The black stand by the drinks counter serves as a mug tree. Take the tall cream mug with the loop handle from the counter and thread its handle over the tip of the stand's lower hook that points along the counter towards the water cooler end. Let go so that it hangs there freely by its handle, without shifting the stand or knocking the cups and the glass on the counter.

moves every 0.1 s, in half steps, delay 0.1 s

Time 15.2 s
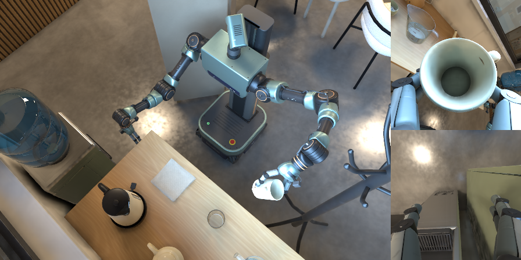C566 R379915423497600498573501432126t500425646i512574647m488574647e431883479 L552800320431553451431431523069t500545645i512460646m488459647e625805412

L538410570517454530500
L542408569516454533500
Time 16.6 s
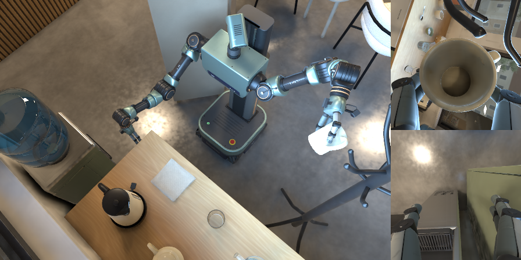C566 R379915423497600498573501432126t500425646i512574647m488574647e431883479 L594745344466531411506407465069t500545645i512460646m488459647e626790443

hold
L501496504
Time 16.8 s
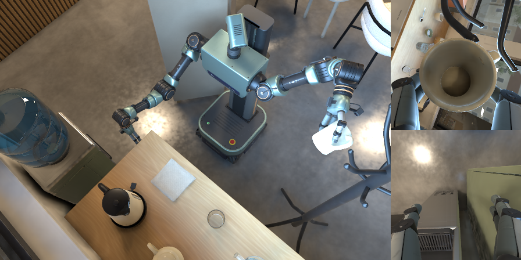C566 R379915423497600498573501432126t500425646i512574647m488574647e431883479 L595745344467531411508407465069t500545645i512460646m488459647e626790443

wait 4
L499498504
hold
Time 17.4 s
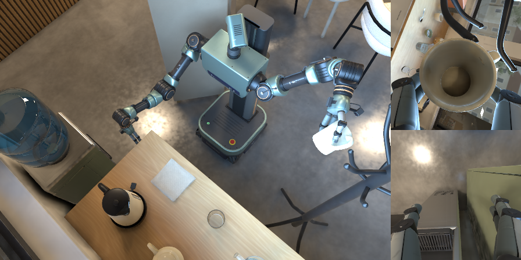C566 R379915423497600498573501432126t500425646i512574647m488574647e431883479 L595745344467531411508407465069t500545645i512460646m488459647e626790443

hold
hold
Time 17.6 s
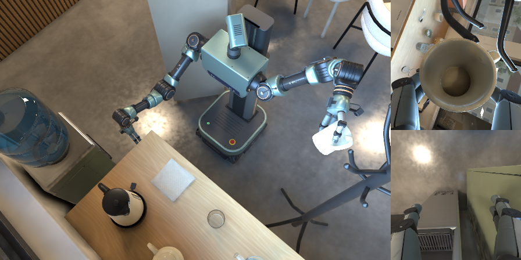C566 R379915423497600498573501432126t500425646i512574647m488574647e431883479 L595745344467531411508407465069t500545645i512460646m488459647e626791442

L507504502
L516512497
L522520491
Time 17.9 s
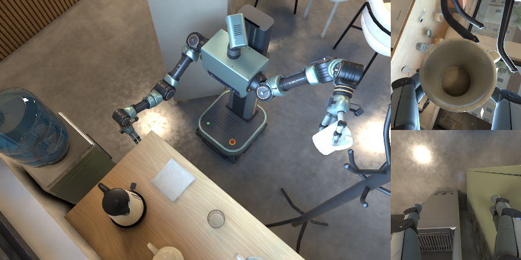C566 R379915423497600498573501432126t500425646i512574647m488574647e431883479 L596745344467531411508407465069t500545645i512460646m488459647e626791442

L523524487
L521526487
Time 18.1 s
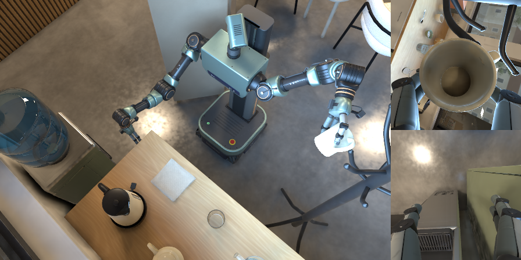C566 R379915423497600498573501432126t500425646i512574647m488574647e431883479 L598748342467531411508407465069t500545645i512460646m488459647e629795440

L517524489
L512524490501496496500
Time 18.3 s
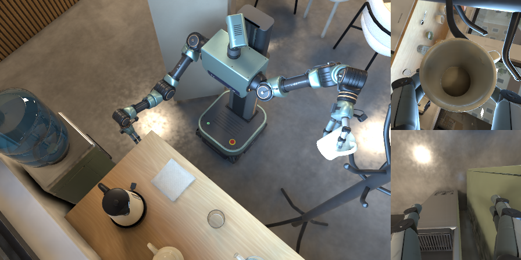C566 R379915423497600498573501432126t500425646i512574647m488574647e431883479 L600751340467531411508407465069t500545645i512460646m488459647e630796439

L508524491502494493500
L507524494503492489500
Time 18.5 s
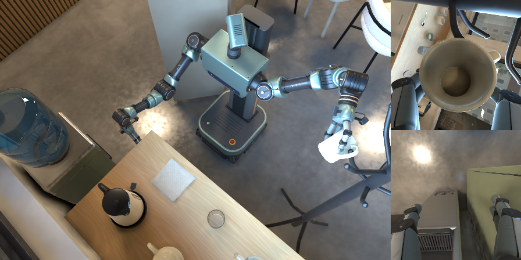C566 R379915423497600498573501432126t500425646i512574647m488574647e431883479 L602754339469532410506407465069t500545645i512460646m488459647e633800437

L511524495504490484500
L511524495505488482500
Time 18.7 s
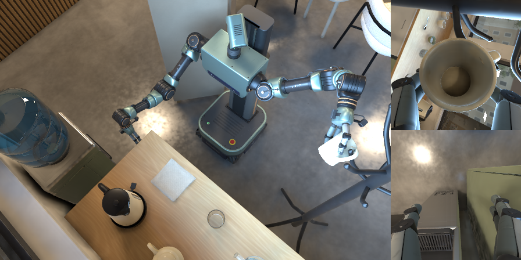C566 R379915423497600498573501432126t500425646i512574647m488574647e431883479 L603757337473534410504407464069t500545645i512460646m488459647e633801436

L511524495505486482500
L511524495505486482500
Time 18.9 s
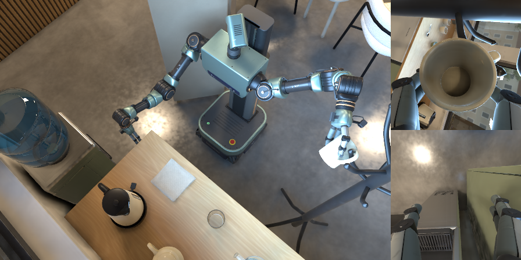C566 R379915423497600498573501432126t500425646i512574647m488574647e431883479 L604760336479537409499407462069t500545645i512460646m488459647e633801436

L513524494504484480500
L513522494504482480500
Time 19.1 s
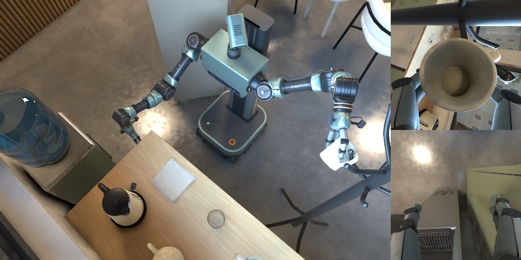C566 R379915423497600498573501432126t500425646i512574647m488574647e431883479 L606763335486540409495408461069t500545645i512460646m488459647e633801435

L513524494504480478500
L513522494505478475500
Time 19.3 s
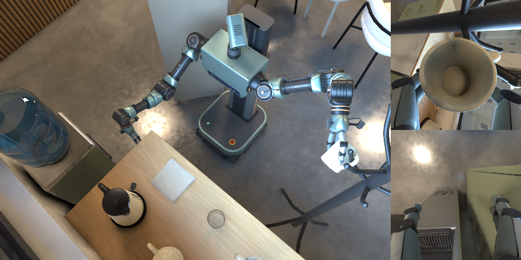C566 R379915423497600498573501432126t500425646i512574647m488574647e431883479 L607766334496542409491409459069t500545645i512460646m488459647e633801434

L512522492505476475500
L514520492505476475500
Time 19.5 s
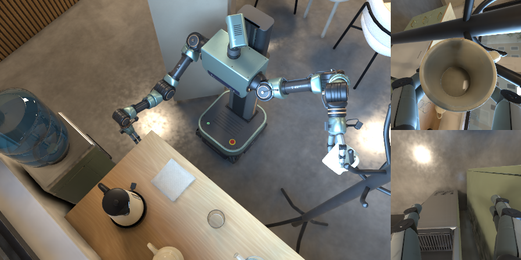C566 R379915423497600498573501432126t500425646i512574647m488574647e431883479 L609768333504543410488411457069t500545645i512460646m488459647e633801434

L514518492503476476500
L517516489504476478500
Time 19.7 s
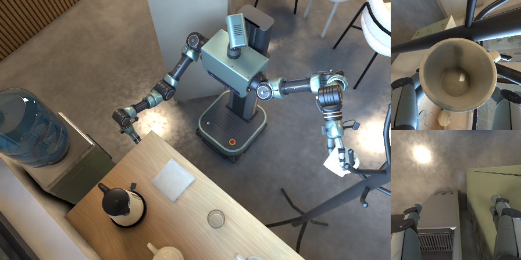C566 R379915423497600498573501432126t500425646i512574647m488574647e431883479 L610771332515544411484413454069t500545645i512460646m488459647e632800433

L517516489502476480500
L516514489501480483500
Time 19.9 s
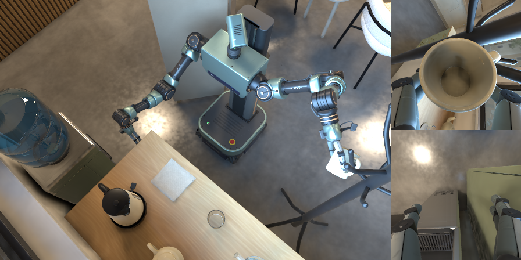C566 R379915423497600498573501432126t500425646i512574647m488574647e431883479 L613773330529543415480415451069t500545645i512460646m488459647e630799430

L514512490500484487500
L511508495502488491500
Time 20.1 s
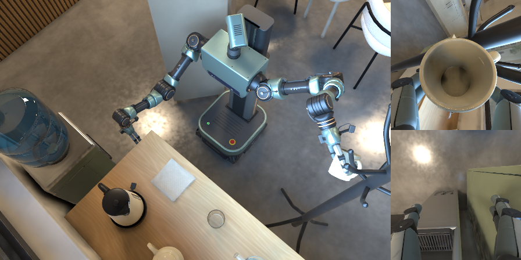C566 R379915423497600498573501432126t500425646i512574647m488574647e431883479 L615775328537541417479417449069t500545645i512460646m488459647e630799428

L508504498500492494500
L504500501
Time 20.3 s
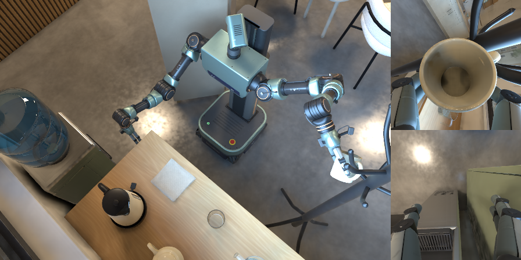C566 R379915423497600498573501432126t500425646i512574647m488574647e431883479 L616776327542541419479418448069t500545645i512460646m488459647e629799427

hold
hold
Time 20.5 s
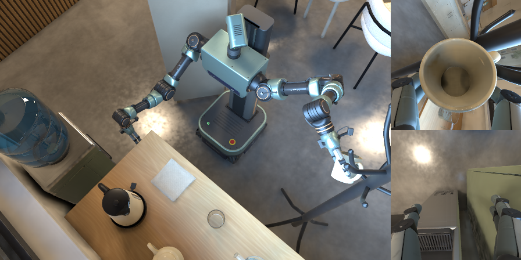C566 R379915423497600498573501432126t500425646i512574647m488574647e431883479 L616777327543540419478418448069t500545645i512460646m488459647e629800427

hold
Lt500475497i500520497m500521497
Lt500492500i500507500m500507500
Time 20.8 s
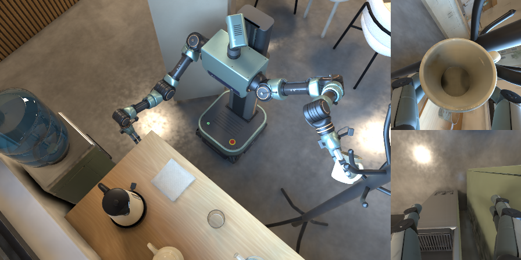C566 R379915423497600498573501432126t500425646i512574647m488574647e431883479 L616777327542540419478418448069t500545645i512459647m488458647e629800427

Lt500501500i500499500m500499500
Lt500502500i500498500m500498500
Lt500503500i500498500m500498500
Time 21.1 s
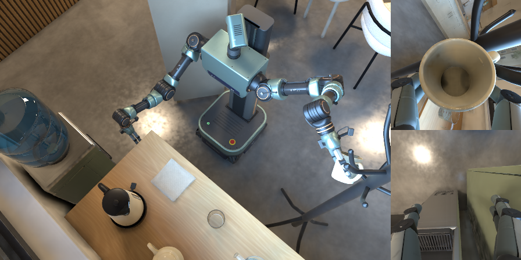C566 R379915423497600498573501432126t500425646i512574647m488574647e431883479 L616777327542540419478418448073t500546645i512457647m488456647e629800427

Lt500504500i500497500m500497500
Lt500511500i500487500m500489500
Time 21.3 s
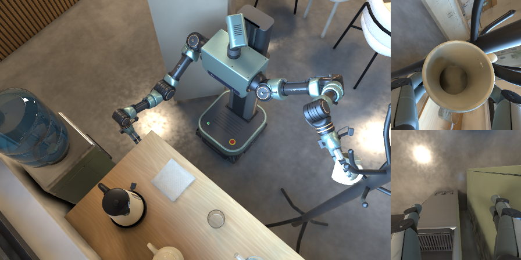C566 R379915423497600498573501432126t500425646i512574647m488574647e431883479 L617777327542540419478418448076t500548645i512455647m488454647e629800427

Lt500513500i500481499m500485500
Lt500510500i500484499
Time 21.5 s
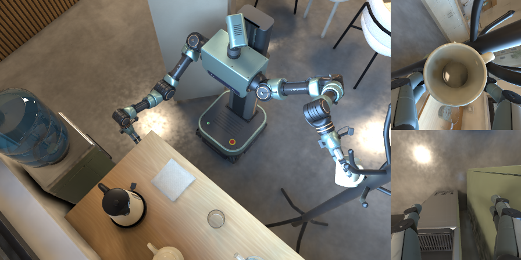C566 R379915423497600498573501432126t500425646i512574647m488574647e431883479 L616776327542540419478417448088t500554645i512449647m488449647e629800427

Li500494499m500494499
hold
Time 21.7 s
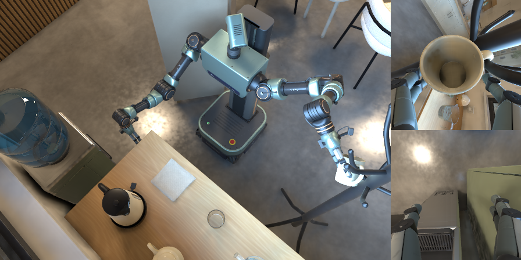C566 R379915423497600498573501432126t500425646i512574647m488574647e431883479 L616776327542540419478418448105t500561645i512438646m488440647e629800427

Li500502500
L499498504
